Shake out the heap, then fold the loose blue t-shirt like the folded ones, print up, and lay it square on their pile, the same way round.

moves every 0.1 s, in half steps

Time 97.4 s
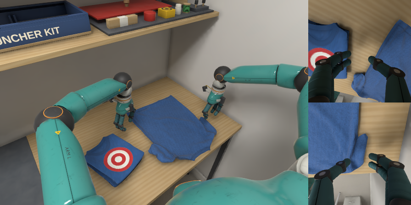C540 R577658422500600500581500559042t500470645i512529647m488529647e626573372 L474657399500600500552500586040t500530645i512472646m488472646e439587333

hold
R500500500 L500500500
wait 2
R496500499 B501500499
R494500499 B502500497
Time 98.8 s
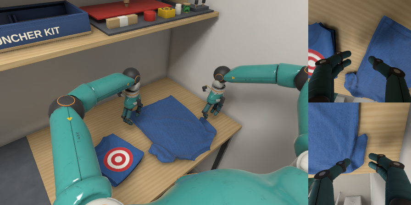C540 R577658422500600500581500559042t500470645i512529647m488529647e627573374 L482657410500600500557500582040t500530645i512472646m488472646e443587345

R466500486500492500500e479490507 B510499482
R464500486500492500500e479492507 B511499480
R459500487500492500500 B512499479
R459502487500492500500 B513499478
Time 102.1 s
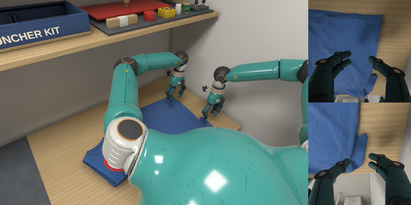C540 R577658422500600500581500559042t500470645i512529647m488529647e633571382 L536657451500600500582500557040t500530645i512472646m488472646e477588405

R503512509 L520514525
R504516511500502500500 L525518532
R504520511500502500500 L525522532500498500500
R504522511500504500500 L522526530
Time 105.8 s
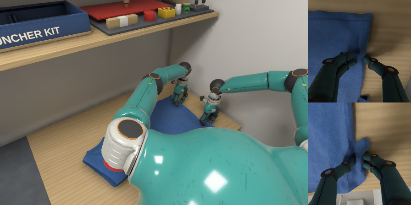C540 R577676425500600500583500556013t500484645i512514647m488514647e630583386 L544678463500600500581500558015t500517646i512484647m488487647e501603403

Rt500503501i500495500m500495500 L498500500t500495500i500506500m500505500
R500508498t500503501i500494500m500495500 L498500498t500495500i500506500m500505500
Rt500503501i500494500m500495500 Lt500495500i500505500m500505500
R500508498t500503501i500494500m500495500 L498502500t500495500i500506500m500506500
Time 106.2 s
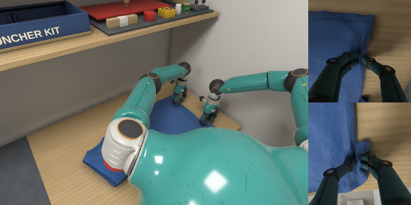C540 R576676425500600500583500556003t500488645i512508647m488508647e630583386 L543677462500600500581500558003t500512646i512491647m488492647e499603404

Rt500499501i500494500m500494500 Lt500495500i500506500m500506500
Ri500493499m500494499 Lt500495500i500506500m500506500
R504508499500500500500t500499500i500496499m500496499 Lt500494499i500507499m500506499
Rt500512495i500489494m500490495 Lt500493497i500506497m500507497
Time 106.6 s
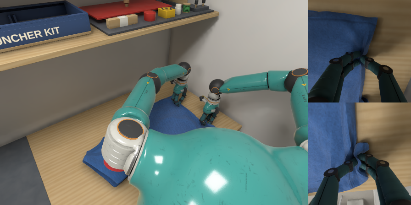C540 R577676425500600500583500555000t500488645i512504648m488505647e630583386 L543677462500600500581500558000t500510647i512495648m488495648e499603404

Rt500524488i500481489m500482490 Lt500480490i500516492m500517492
R502508498t500531481i500475484m500476485 Lt500470481i500524486m500525486
Ri500476485 Lt500467478i500526485m500528484
Rt500529482 Li500525485
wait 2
L500500500
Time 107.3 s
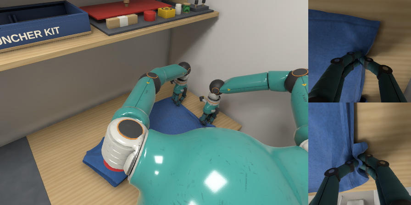C540 R576676424499600500583500556000t500490644i512503646m488503646e630583386 L543677462500600500581500558000t500508646i512498646m488496648e499603404

R502498500 L500494500
R500486498 L498484500
R498472498 L496474497
R494462497e499470496 L495466495
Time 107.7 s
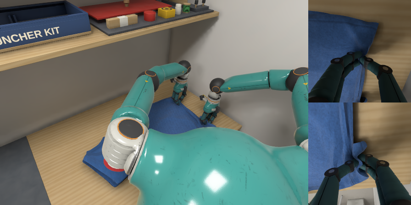C540 R576673424500600500583500556000t500491644i512503646m488503646e630581385 L543674462500600500581500558000t500508646i512498646m488496648e496601404

R491462494 L491468494
R487464492 L489472492
R483466489 L487476490
R478468484 L483476489
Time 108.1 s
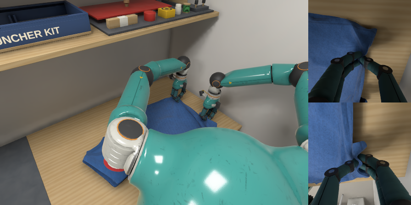C540 R574665422500600500583500556000t500491644i512503646m488503646e630576385 L540668461500600501581499558000t500508646i512498646m488496648e490596405

R475470480 L480480487
R471474479 L478482484
R469484479 L478490484
R469492479 L478496484
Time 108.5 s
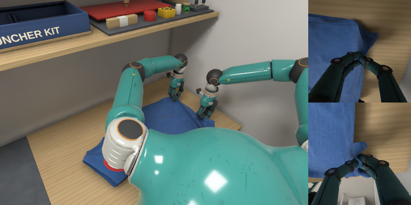C540 R568659418500600500583500556000t500491644i512503646m488503646e627572385 L536664458500600501581499558000t500508646i512498646m488496648e482593405

R469500477 L478502484
R468504475 L476504484
R466508474 L476506484
R466510474 L476508484
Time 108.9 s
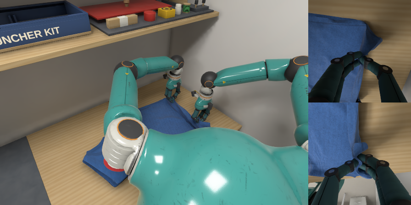C540 R560660413500600500583500556000t500491644i512503646m488503646e623572386 L531664454500600501581499558000t500508646i512498646m488496648e475592405

R469510477 L478510484498500502500
R473512479 L480512485
R475518482 L482514485
R475524482e475504506 L482518487
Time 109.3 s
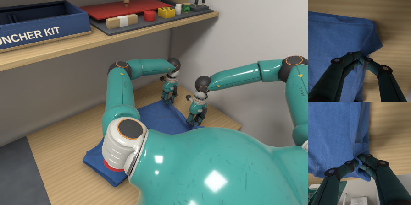C540 R554663408500600500583500556000t500491644i512503646m488503646e618573387 L526666451500600500581500558000t500508646i512498646m488496648e470592404

R476530484 L483522489
R480534487 L485526492
R486532488 L489524492
R491522493 L495516495
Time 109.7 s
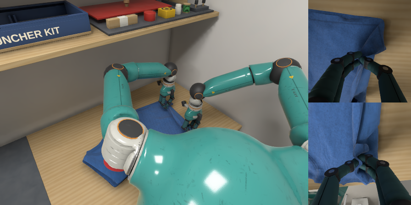C540 R550669405500600500583500556000t500491644i512503646m488503646e613576389 L523671449500600500581500558000t500508646i512498646m488496648e466594403

R497512495 L496508497
hold
hold
R500500500
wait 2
L500502498
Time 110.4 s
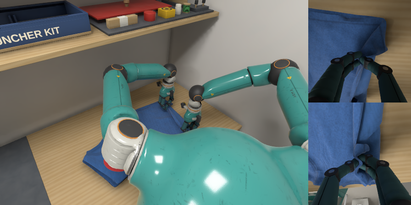C540 R549671405500600500583500556000t500491644i512503646m488503646e612577389 L523672448500600500581500558000t500508646i512498646m488496648e466595403

hold
hold
hold
R500498500500500498500 L500498500505500495500
R502496502503500494500 L502494502508500487500
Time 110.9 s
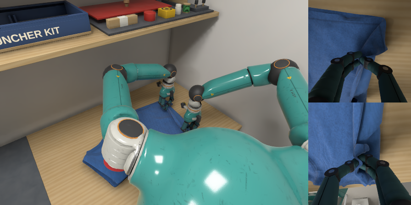C540 R549671405500600500583500556000t500491644i512503646m488503646e612576389 L523672448501600501582499558000t500508646i512498646m488496648e465595403

R502492502505500493500 L500488502513500480500
R504492503505500493500 L500486502518500477500
R504492503506500491500 L500486502518500475500
R504492503506500491500 L502488502519500473500
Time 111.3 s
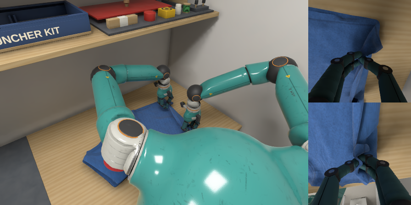C540 R550669405506600504583493555000t500491644i512503646m488503646e609574389 L523670449517598513579478557000t500508646i512498646m488496648e454594399

R504492503507500491500 L502488502519500473500
R504494501507500491500 L500492500519500473500
R504496503506500491500 L500494502519500473500
R504498503506500489500 L500496502518500475500
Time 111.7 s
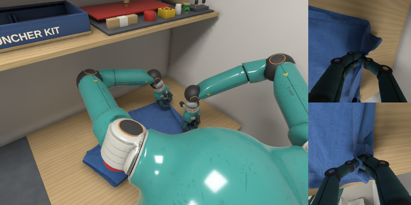C540 R551668406513599509582484555000t500491644i512503646m488503646e606572389 L524667450537589526573455552000t500507645i512498646m488496648e442596393

R504498503506500489500 L500496502518500475500
R504498503507500491500 L498498500519500473500m500527483
R504500503507500491500 L498502500519500473500e466514472
R502502500506500489500 L500502502520500475500
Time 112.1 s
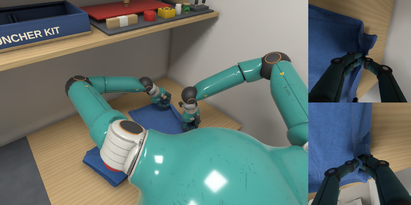C540 R552667407520597514581475554000t500491644i512503646m488503646e601570388 L524667450553576538561435544000t500507645i512498646m488496648e434599387

R502502500506500489500 L500502502520500475500
R504502501508500489500 L498502502519500473500
R502500502508500489500 L500502500519502473500
R502502500508500489500 L500502500518502475500
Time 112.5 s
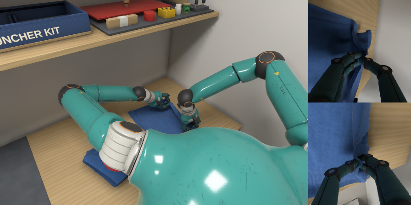C540 R553667407528594519578466552000t500491644i512503646m488503646e596569388 L525666450567558547547418534000t500507645i512498646m488496648e429605381

R502504500508500489500 L500504500518500475500
R502504500506500489500 L500502500518500475500
R502504500506500491500 L500502500516500478500
R502502502505500495500 L500502502511500483500
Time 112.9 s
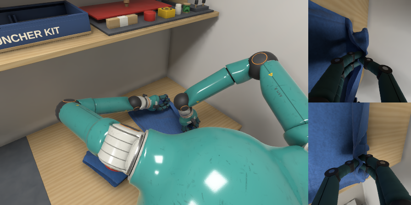C540 R553668407535590524575457550000t500491644i512503646m488503646e591570387 L525666450575538553531408522000t500507645i512498646m488496648e426618375

L500502502506500491500
hold
hold
hold
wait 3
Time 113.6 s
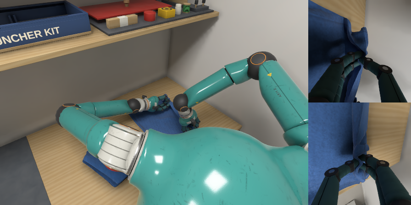C540 R553668408536590525575456550000t500491644i512503646m488503646e590570387 L525666451577534554528406520000t500506645i512498646m488496648e426620374

R500504498 L498504500497500506500
R500506498 L498508498492500511500
R498508498 L498512498487500518500
R498510500 L496514497484500524500
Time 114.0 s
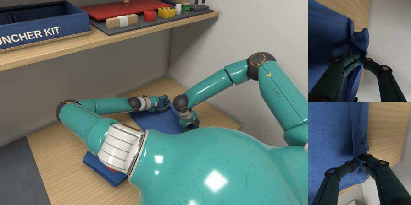C540 R553669407536590524575456550000t500491644i512503646m488503646e590571388 L524668450574543552535410525000t500507645i512498646m488496648e426616376

R498510500 L494516497482500525500
R498510498 L494516497482498523500
R498510498 L496514497487498520500e516462525
L499510496490500515500e515470521
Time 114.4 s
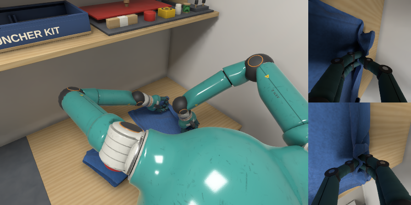C540 R553672407536590524575456550000t500491644i512503646m488503646e589572388 L523672449565561546549420535000t500507645i512499646m488496648e430606382

R500502500 L498504500494500509500e508484511
R500500500
hold
hold
hold
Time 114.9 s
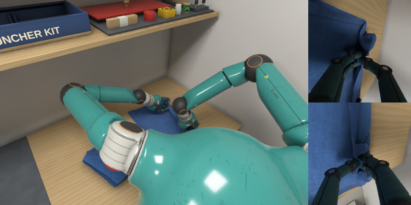C540 R553672407536590525575456550000t500491644i512503646m488503646e589572388 L523673449562564545552423537000t500507645i512499646m488496648e430604383

L500498500t500470480m500527484
Lt500477485i500516490m500519488
L500496500t500496495i500498497m500501495
Lt500513500i500482500m500485499
L500498500t500518501i500479501m500481500
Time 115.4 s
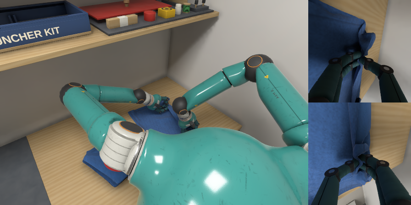C540 R553672407536590525575456550000t500491644i512503646m488503646e589572388 L523672449562564545552423537000t500508643i512494645m488493645e430604383

L500498500t500520503i500479502m500481501
L500496498t500509501i500490501m500490500
L498496498t500502500i500497500m500497500
L489494492498500502500i500501500m500501500
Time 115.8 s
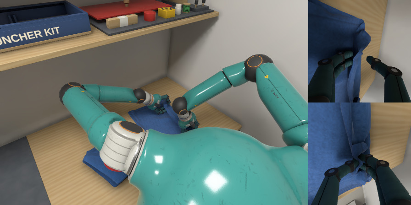C540 R553672407536590524575456550000t500491644i512503646m488503646e589572388 L523671449562564545552423537031t500525645i512476647m488476646e430603383

L480492485495500503500
L473486479495500507500
L471482479494500509500
L481478491491500517500
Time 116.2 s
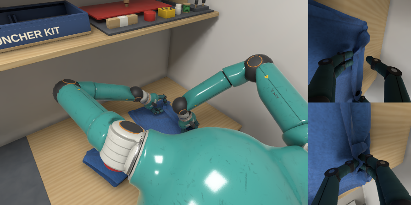C540 R553672407536590524575456550000t500491644i512503646m488503646e589572388 L517669445559569543556427540029t500524645i512477647m488477646e427598380

L494480501486500522500
L501478504484498524500
L501478506486498526500
L503476509485498528500
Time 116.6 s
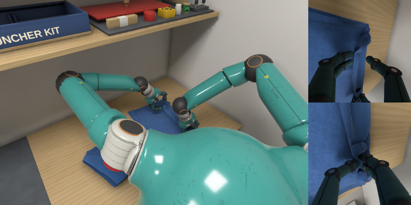C540 R553672407536590524575456550000t500491644i512503646m488503646e589573388 L516664446545582535567443547029t500524645i512477647m488477646e431591385

L502478511486498526500
L506478513486498526500
L508478515486498526500
L511476518486498526500
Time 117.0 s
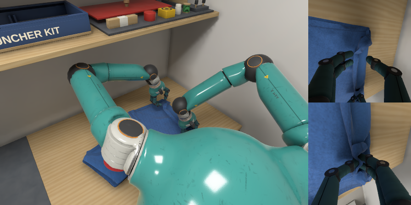C540 R553672407536590524575456550000t500491644i512503646m488503646e589573388 L517660448527593526576462553029t500524645i512477647m488478646e440587392

L513478518486498526500e563476534
L513482518488500522500
L510486514494500515500
L505494507497498508500
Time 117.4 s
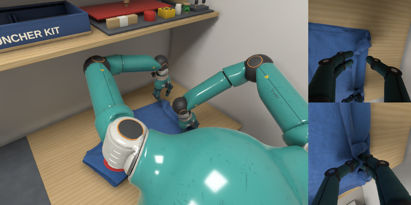C540 R553672407536590524575456550000t500491644i512503646m488503646e589573388 L519656451512598518580480556029t500524645i512477647m488478646e452583398

hold
L500500500500500500500
hold
L500500502t500501500i500499500m500499500
L505504507498502502500
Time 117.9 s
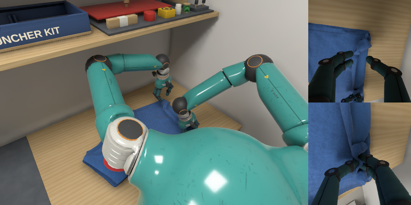C540 R553672407536590524575456550000t500491644i512503646m488503646e589572388 L519656452511598518580481556029t500524645i512477647m488477646e453583398

L510508512495502503500
L515514519491504505500
L518516525489506506500
L522518530489506508500
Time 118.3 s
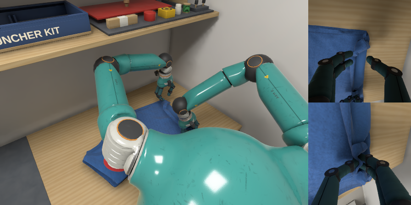C540 R553672407536590524575456550000t500491644i512503646m488503646e589573388 L522658456508599511583487555031t500525645i512476647m488477646e461586401

L522516530491506509500
L522518528491506509500
L520516527489504508500
L517514521491504507500
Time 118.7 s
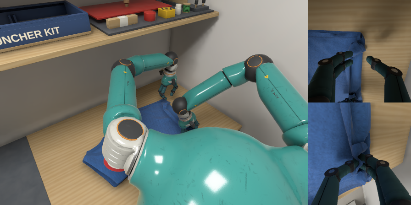C540 R553672407536590525575456550000t500491644i512503646m488503646e589573388 L526662462502600502585497552031t500525645i512476647m488477646e476590405

L514510514495504503500
L507504509498502502500
hold
hold
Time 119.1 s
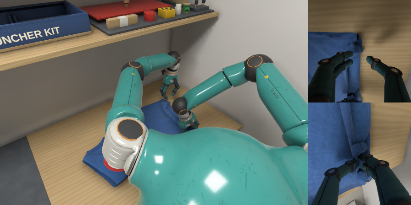C540 R553672407536590525575456550000t500491644i512503646m488503646e589572388 L528663463500600500586500551031t500525645i512476647m488477646e482592405

hold
L502506502502502500500
L506514503500506500500
L508524503500508500500
L509526506500512500500
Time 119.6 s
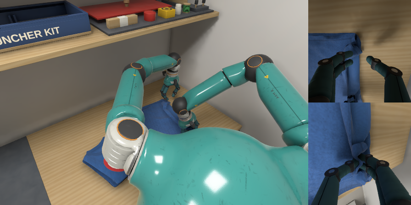C540 R553672407536590524575456550000t500491644i512503646m488503646e589573388 L529666464500600500588500547031t500525645i512476647m488477646e484594405

L507528507500512500500
L508530503500512500500
L504532503
L504530503
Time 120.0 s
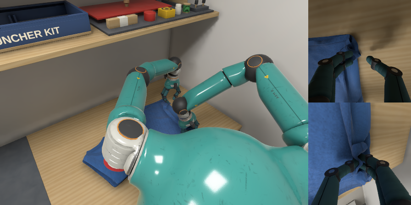C540 R553672407536590524575456550000t500491644i512503646m488503646e589573388 L531673465500600500592500540031t500525645i512476647m488477646e488598405

L500524502
L500518500500502500500
L500510500
hold
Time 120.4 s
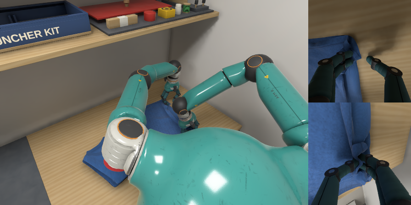C540 R553672407536590525575456550000t500491644i512503646m488503646e589572388 L531677465500600500592500540031t500525645i512476647m488477646e489601405

hold
Lm500499500
hold
L498500500t500496500i500505500m500504500
L496500499
L494502499t500496500i500505500
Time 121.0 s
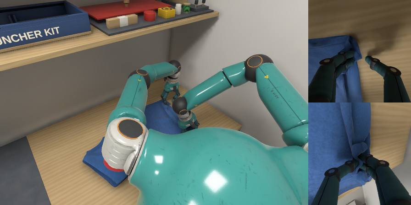C540 R553672407536590524575456550000t500491644i512503646m488503646e589573388 L530677465500600500592500540025t500522645i512480647m488480646e488601405

L494502497t500496500i500505500m500504500
L494500497t500496500i500505500m500504500
L492500497t500496500i500505500
L492500497t500496500i500505500m500503501
